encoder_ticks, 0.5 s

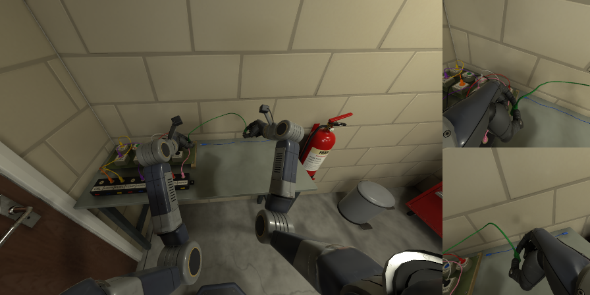R joints -7 45 21 86 16 -78 32, 666 -156 221, 32 69 -65, 91 -42 0, 2, tips 17 34 107, 19 56 108, 7 44 65, -10 43 57, -21 42 52. L joints -36 40 36 101 -9 -76 45, 616 80 222, 44 -62 -65, -82 -57 0, 0, tips 18 -36 105, 19 -56 107, 7 -45 63, -10 -43 56, -22 -42 50. Torso joints 605. Base. Camera 118 -7 624, 75 -6 -66, -8 -100 0
1968,2559,2284,3022,2227,1166,2408,2,17,34,107,19,56,108,7,44,65,-10,43,57,-21,42,52,1633,2504,2454,3200,1941,1187,2557,0,18,-36,105,19,-56,107,7,-45,63,-10,-43,56,-22,-42,50,605,0,0,2048

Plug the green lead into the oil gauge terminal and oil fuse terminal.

1969,2560,2284,3018,2227,1168,2407,0,17,37,105,19,52,105,7,45,64,-10,42,56,-21,42,52,1633,2504,2454,3197,1941,1189,2557,0,21,-51,98,23,-39,94,7,-45,63,-10,-42,56,-22,-42,51,605,3,-4,2059
